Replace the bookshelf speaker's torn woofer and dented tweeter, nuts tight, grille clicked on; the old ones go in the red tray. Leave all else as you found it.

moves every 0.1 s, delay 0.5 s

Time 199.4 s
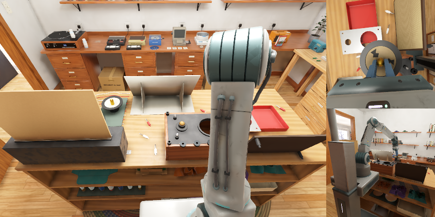C544 R588624389527596500502500400021e528533322 E497545

R558527529500487500500
R558526529500487500500
R559526528501487499500
R556526528501488499500
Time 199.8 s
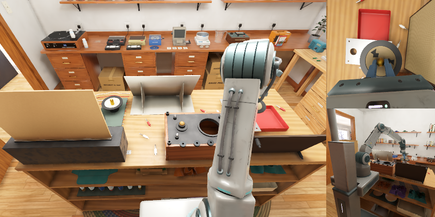C544 R612633399526596505519500402021e543544335 E497545

R552524527501489499500
R541518523501491499500
R529512517501493499500
R516505512
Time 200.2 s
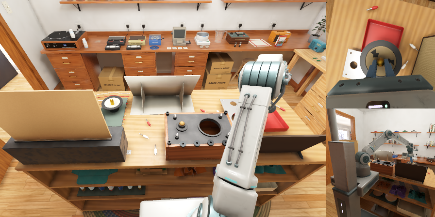C544 R635644410524597509537500407021e562560344 E497545

R508502508
R505500506
hold
R502499504500499500500
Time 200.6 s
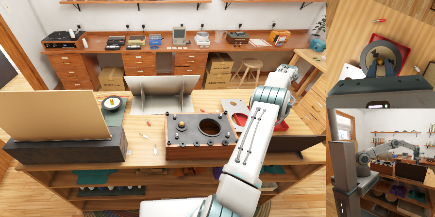C544 R653653418523596513549500413021e580584348 E497545

hold
hold
R502505502
R504512501
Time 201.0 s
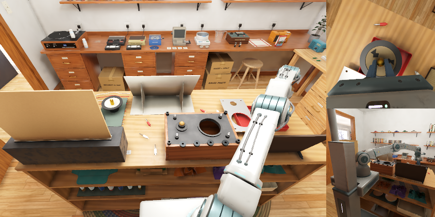C544 R657654420523596514551500414021e585593348 E497545

R503520501
R503524502
R501521503
R501515503
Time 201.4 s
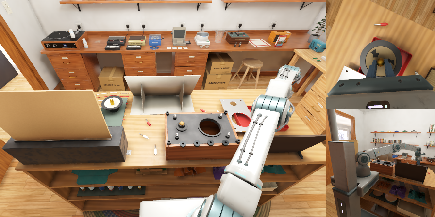C544 R657654420523596515552500414021e586593348 E497545

R501507503
hold
hold
R502503503500500500516
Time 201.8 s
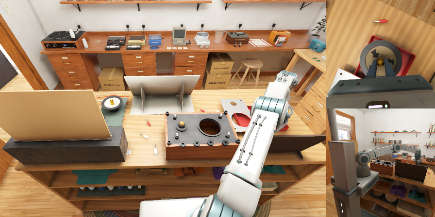C544 R657663419523596515552501414021e586595348 E497545

hold
hold
R502502503
hold
hold
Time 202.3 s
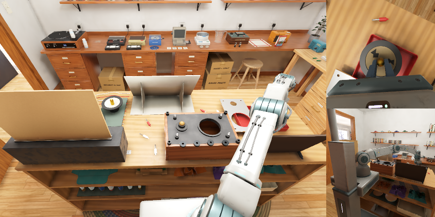C544 R657665419523596515552500414021e586596348 E497545

hold
hold
R501487503
R499474503500500500504
R489468501500498500500
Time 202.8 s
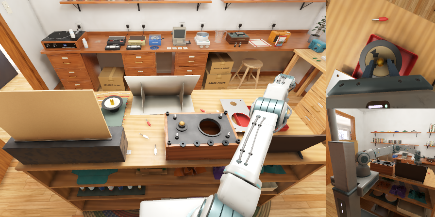C544 R657665419523596515552501414037e586596348 E497545

R476474500500496500500
R459479499500493499500
R445483497500491498500
R436485496501490498500
R433486496501490499500
R433487496501489499500
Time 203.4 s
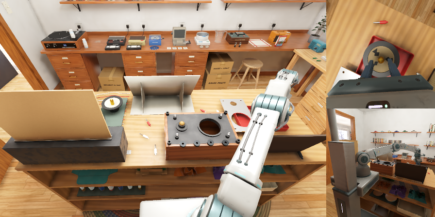C544 R656657419523596515552501415041e584590348 E497545

R433488496500489499500
R432487497501489499500
R433486498501489499500
R433486499501489499500
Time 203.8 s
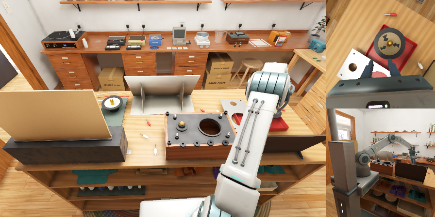C544 R636649418524595519562501421041e569566345 E497545

R433486499501489499500
R432487500501489499500
R432486500501489499500
R432486502502489499500
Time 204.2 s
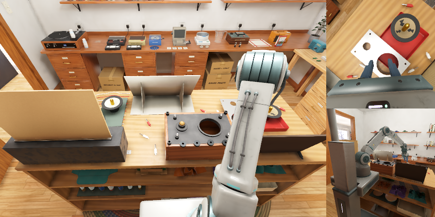C544 R609643416522594525573500432041e553550339 E497545

R433486503502488499500
R432487503502489500500
R432486504501489500500
R432486505502489499500
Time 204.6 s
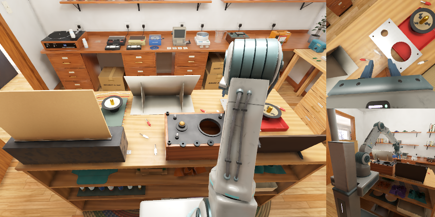C544 R582637415520593530583500444041e540540331 E497545

R432486506502488499500
R432486507502489500500
R432485508502489500500
R432486509502489500500
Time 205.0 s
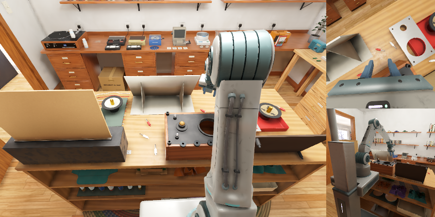C544 R555631415516592536591500457041e530534324 E497545

R432486509502488500500
R432486510502488500500
R432486511502489500500
R432486512502489500500
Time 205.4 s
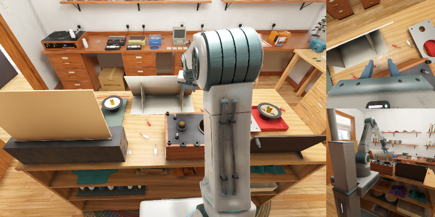C544 R528625417511591540596501472041e521532319 E497545

R432486513502489500500
R432485514503489500500
R432486514503489500500
R432488514503488500500
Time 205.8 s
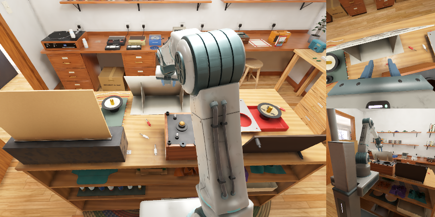C544 R501618420505590544599501488041e514533319 E497545

R432489515502488500500
R434492515502489501500
R438495514502490501500
R447499513502491501500
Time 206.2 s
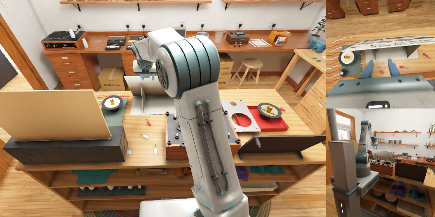C544 R474612425498588547600500503041e506538322 E497545

R457502511502493501500
R467511510502495501500
R471522509501495500500
R468536510501495500500
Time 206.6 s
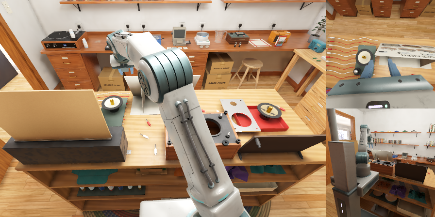C544 R447607430491587549598500518041e496547329 E497545

R464547511501494501500
R470556509501495501500
R482559506
R493558503501499500500
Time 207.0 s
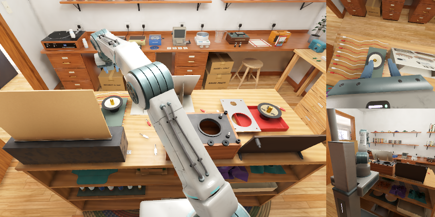C544 R429608434485586550596501528041e488558335 E497545

R498553502
R499540502
R500527503
R499513503
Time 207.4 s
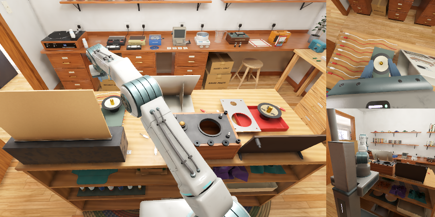C544 R417625437481585549594501535041e481571341 E497545

hold
hold
hold
hold
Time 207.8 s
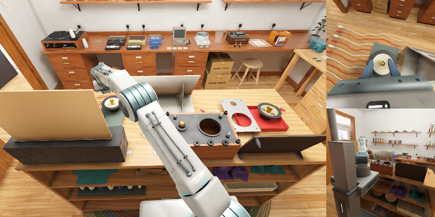C544 R416645437481585550593500536041e478577342 E497545

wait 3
R498503503
R498505503
R499506502
R499505502
hold
hold
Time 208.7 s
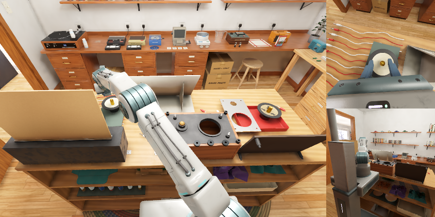C544 R416648437481585550593500536041e478578343 E497545

hold
R501517503
R503531504
R503540504
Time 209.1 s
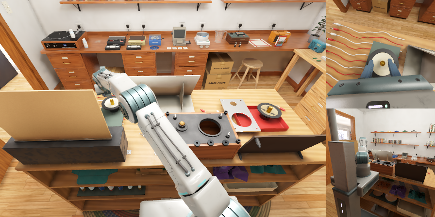C544 R415649437481585550593500536041e478579343 E497545

R500532504
R499520502
R499509502
R499502502
hold
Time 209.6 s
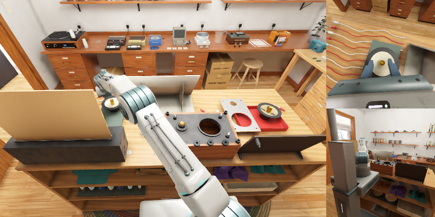C544 R416655437481585550593500536041e477581344 E497545

R499501502500500500460
hold
hold
hold
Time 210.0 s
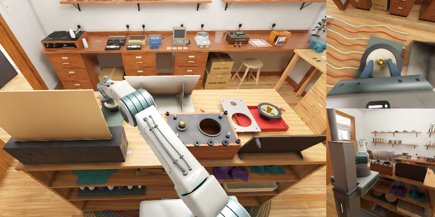C544 R416664438481585550593500536041e476585345 E497545

hold
hold
R500489497500499500500
R503476490500497500500
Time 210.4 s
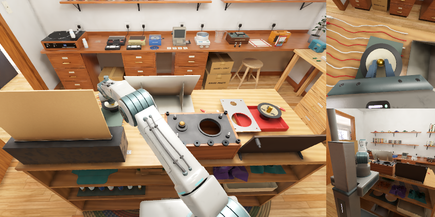C544 R417663438481585550593500536022e476585345 E497545

R507461478500494500500
R512455467500493500500
R513453461500491500500
R514454459500491500500
R520457462
R526460465500500500500
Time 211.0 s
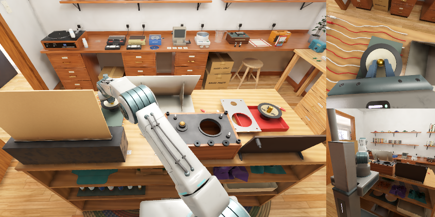C544 R417658434479585549592500538022e478580343 E497545

R539468471500509500500
R551475476500518500500
R562481480500525500500
R567482482500529500500
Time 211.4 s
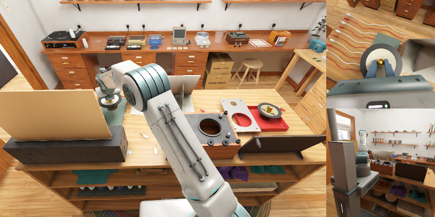C544 R423640419474585546587500549022e486557334 E497545

R571484483499532501500
R572484483499533501500
R572485483500533500500
R571485482500533500500
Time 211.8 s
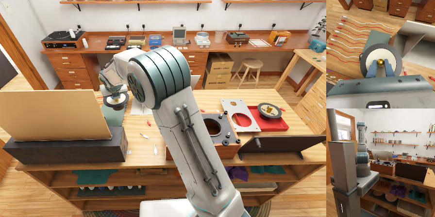C544 R439628407481585550594500535021e494541319 E497545

R572488482500534500500
R573491483500536500500
R574496483500538500500
R573498484500539500500
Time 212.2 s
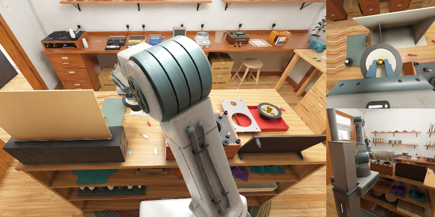C544 R467622399503585552600501493021e498531304 E497545

R574500483499541499500
R574500483499541499500
R573501482500542499500
R571501482500541500500
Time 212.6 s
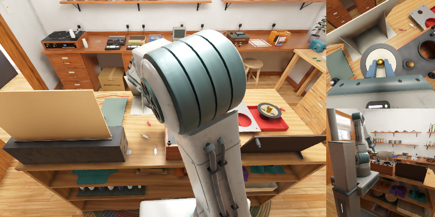C544 R495617390527585545586501448022e503526295 E497545

R567500483500539499500
R560501485500535499500
R545507488500526499500
R530515492500518500500
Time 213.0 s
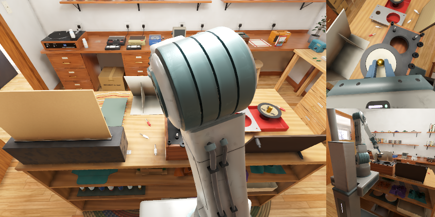C544 R524617382546585524546500411022e506526295 E497545

R515523497500510499500
R506526500500504499500
R500519502
hold
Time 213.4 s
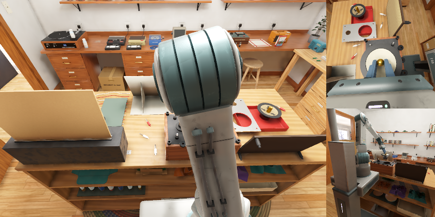C544 R549618375552585498496500400022e506528302 E497545

hold
hold
hold
R500514503
